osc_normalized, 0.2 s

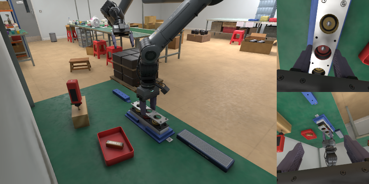R 304 54 312, 11 64 -76, -98 18 0, 94. L 356 411 85, 0 1 -100, 98 18 0, 49. Base. Camera 685 951 515, -41 -78 -47, -88 47 -2

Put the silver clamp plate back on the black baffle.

[0.000, 0.000, 0.000, 0.000, 0.000, 0.000, -1.00, 0.005, 0.004, -0.002, 0.002, 0.016, -0.014, 0.16, 0.000, 0.000, 0.000]
